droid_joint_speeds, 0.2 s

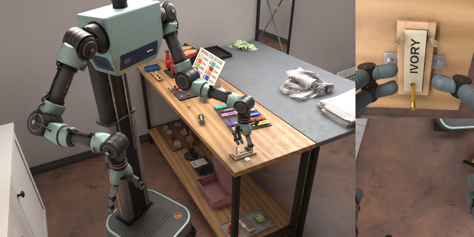R joints -15 39 112 38 -92 -76, 347 -385 146, 0 0 -100, 0 100 0, 126, tips 0 -75 146, 12 74 147, -12 74 147. L joints 17 -1 67 -1 -84 151, 508 233 49, 0 1 -100, 87 -49 0, 37, tips 0 28 129, 12 -26 130, -12 -27 131. Torso joints 892. Base. Camera 1056 -906 976, -55 66 -51, 79 60 -7

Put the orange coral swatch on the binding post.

[0.01, -0.01, -0.01, -0.01, -0.01, -0.01, 0.00, 0.000, 0.000, 0.000, 0.000, 0.000, 0.000, 0.000, 0.000, 0.000, -0.02, 0.00, 0.18, 0.00, -0.16, 0.00, 0.71, 0.000, 0.000, 0.000, 0.000, 0.000, 0.000, 0.000, 0.000, 0.000, 0.000, 0.000, 0.000, 0.00]
